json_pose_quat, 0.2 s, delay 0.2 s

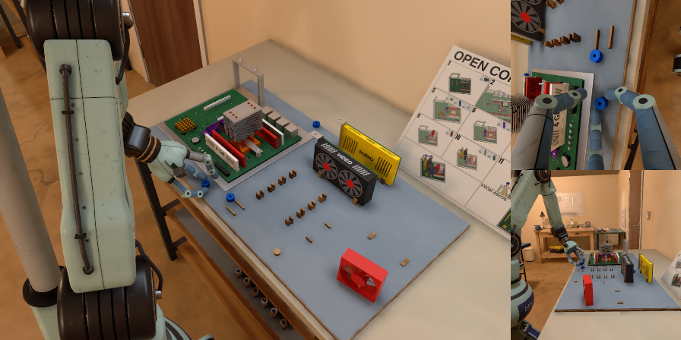R 268 253 31, 58 -33 -74, -64 37 -67, 31, tips 0 -24 147, 21 12 146, -20 12 146. Base. Camera -29 -344 726, 42 56 -71, 78 -63 -4
{"arm": {"position": [0.268, 0.253, 0.031], "rotation": [0.182, -0.467, 0.808, -0.308], "gripper": 0.031, "thumb": [0.000, -0.024, 0.147], "index": [0.021, 0.012, 0.146], "middle": [-0.020, 0.012, 0.146]}, "base": [0.000, 0.000, 0.000]}

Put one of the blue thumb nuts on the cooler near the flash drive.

{"arm": {"position": [0.269, 0.253, 0.032], "rotation": [0.183, -0.467, 0.808, -0.308], "gripper": 0.032, "index": [0.021, 0.013, 0.147], "middle": [-0.021, 0.012, 0.146]}}
